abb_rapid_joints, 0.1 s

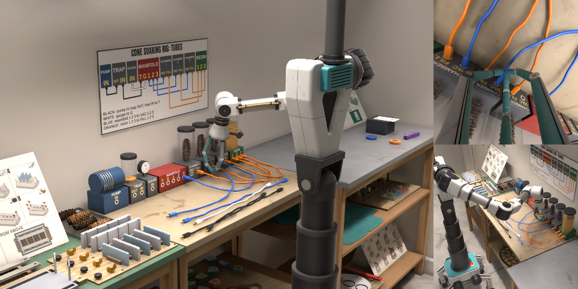R joints 59 43 -73 85 62 -74 -55, 673 -285 883, 19 2 -98, -12 99 0, 0, tips 0 -10 198, 2 -1 199, -2 4 200. Torso joints 476. Base. Camera -891 1451 1634, 64 -72 -26, -75 -66 0
MoveAbsJ [59.2,43.0,-73.1,85.4,61.8,-74.3,-55.2], vmax, fine, tool0;
g_MoveTo 0.0;
Set_thumb [0.0,-10.3,198.5];
Set_index [2.2,-0.8,199.4];
Set_middle [-2.5,3.5,200.1];
Set_torso [476.2];
Set_base [0.0,0.0,0.0];

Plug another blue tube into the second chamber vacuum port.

MoveAbsJ [58.7,43.2,-73.0,86.5,60.7,-74.2,-52.7], vmax, fine, tool0;
g_MoveTo 55.0;
Set_thumb [0.0,19.9,185.0];
Set_index [-36.7,-20.7,174.8];
Set_middle [35.0,-20.2,175.5];
Set_base [-0.1,0.0,0.0];
